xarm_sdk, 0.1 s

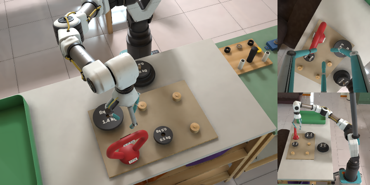R 717 -313 205, -1 1 -100, -100 -8 1, 57, tips 0 -35 199, 30 17 199, -30 17 199. Base. Camera 1212 -444 1112, -53 19 -82, 35 94 -1
arm.set_servo_cartesian([716.6, -313.4, 205.0, 179.3, 0.5, -85.5])
arm.set_gripper_position(276)
arm.move_thumb(0.0, -34.8, 199.2)
arm.move_index(30.2, 17.1, 199.1)
arm.move_middle(-30.3, 17.5, 199.0)
base.move(0.0, 0.0, 0.0)

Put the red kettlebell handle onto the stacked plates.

arm.set_servo_cartesian([759.7, -333.8, 193.3, 180.1, 0.0, -82.1])
arm.set_gripper_position(277)
arm.move_thumb(0.0, -34.2, 199.4)
arm.move_index(29.7, 16.9, 199.4)
arm.move_middle(-30.6, 17.5, 199.1)
base.move(0.0, 0.1, 0.0)
